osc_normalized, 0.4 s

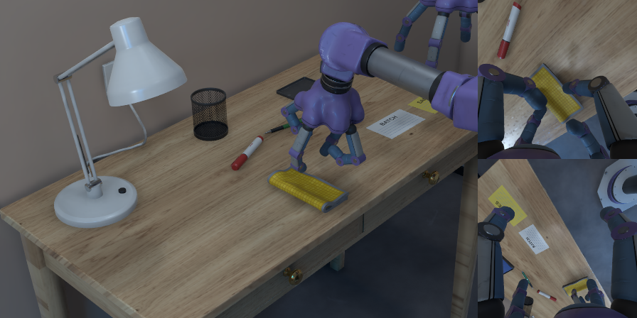R 709 -204 211, 0 0 -100, -19 98 0, 195, tips 0 -110 179, 109 0 179, 0 109 179, -109 0 179. L 809 118 75, 26 -2 -97, -1 -100 2, 52, tips 0 27 176, 34 0 132, 0 -45 179, -34 0 132. Camera -47 1212 917, 60 -61 -52, -73 -68 -5

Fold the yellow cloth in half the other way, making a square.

[0.000, 0.000, 0.000, 0.000, 0.000, 0.000, -1.00, 0.000, 0.000, 0.000, 0.000, 0.000, 0.000, 0.000, 0.000, 0.000, 0.000, 0.000, 0.000, 0.003, -0.006, 0.022, 0.000, 0.000, 0.000, 0.48, 0.000, -0.008, -0.004, 0.000, 0.000, 0.000, 0.000, 0.019, 0.003, 0.000, 0.000, 0.000]
